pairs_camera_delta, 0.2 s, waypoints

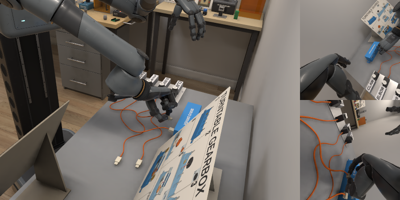R 62 57 871, 50 84 23, 55 -50 67, 1, tips 17 33 107, 25 56 109, 6 45 63, -14 43 56. L 123 -252 985, -8 83 55, -71 -43 56, 96, tips 17 13 122, 29 -106 123, 6 -107 125, -18 -107 121. Base. Camera 564, 8 -83 -55

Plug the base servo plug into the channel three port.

R: position x=+7 y=+11 z=+3 rotation rx=+0.1 ry=-1.7 rz=-1.2 grip=-1 thumb thumb_x=+4 thumb_y=+21 thumb_z=-11 index index_x=-1 index_y=-20 index_z=-15 middle middle_x=+0 middle_y=+0 middle_z=+0 ring ring_x=+0 ring_y=+0 ring_z=+0 | L: position x=-1 y=+0 z=+0 | base forward=+0 left=+0 turn_left=+0.0
